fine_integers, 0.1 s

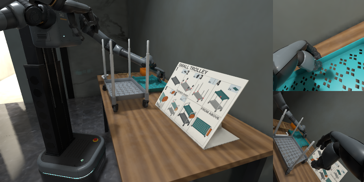R 398 -300 425, 20 37 -91, 46 78 42, 50, tips 17 13 123, 27 80 125, 6 80 125, -13 40 66. L 697 395 34, 12 -23 -97, -88 -47 0, 0, tips 17 -43 122, 25 -58 124, 6 -59 124, -13 -40 66. Base. Camera 707 -908 413, -17 92 -35, 98 18 0
39752,-30019,42488,7833,28711,6332,5007,1652,1334,12343,2652,7958,12492,560,8024,12459,-1311,4020,6634,69726,39473,3399,25579,-15431,3321,0,1687,-4264,12241,2454,-5835,12382,560,-5861,12385,-1313,-4025,6576,0,0,0

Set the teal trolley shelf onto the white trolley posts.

39740,-30011,42495,7833,28711,6331,5001,1648,1292,12341,2639,7965,12490,560,8009,12499,-1337,4085,6560,69729,39457,3934,25517,-15373,3261,0,2187,-7349,10499,2359,-4194,11694,560,-4199,11509,-1312,-4024,6277,0,1,-4
